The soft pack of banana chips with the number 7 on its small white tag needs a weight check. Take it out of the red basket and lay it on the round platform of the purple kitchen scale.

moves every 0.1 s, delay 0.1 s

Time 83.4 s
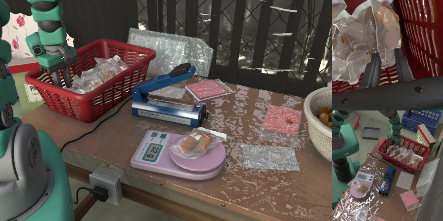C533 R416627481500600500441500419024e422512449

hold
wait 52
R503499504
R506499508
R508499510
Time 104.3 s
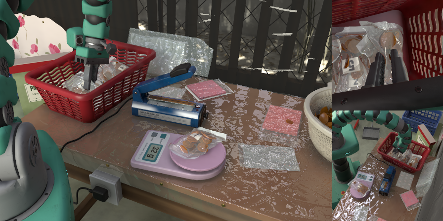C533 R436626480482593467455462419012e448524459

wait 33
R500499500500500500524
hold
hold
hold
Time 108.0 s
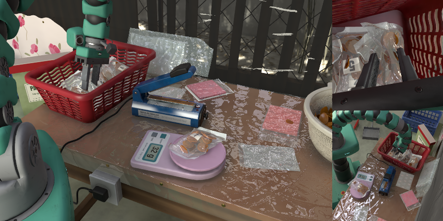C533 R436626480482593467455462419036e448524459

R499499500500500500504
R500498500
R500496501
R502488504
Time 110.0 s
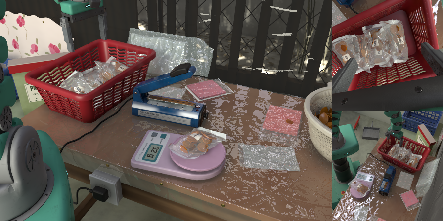C533 R441588477500600500435500424110e444489428

hold
R499499499500500499500
hold
R500499500500500500500
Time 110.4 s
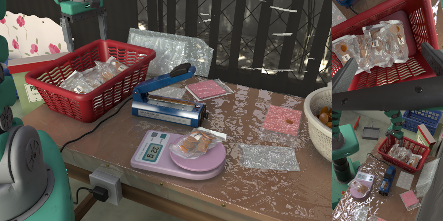C533 R441588477500600500435500424110e444489428

hold
hold
hold
hold
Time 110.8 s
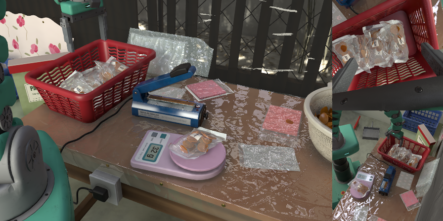C533 R442588477500600500435500424110e444489428

hold
hold
hold
hold
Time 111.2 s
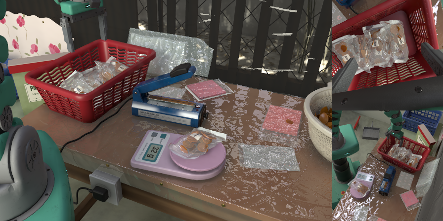C533 R442588477500600500435500424110e444489428

hold
hold
hold
hold
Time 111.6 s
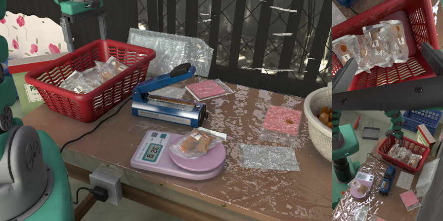C533 R442588477500600500435500424110e444489428

done
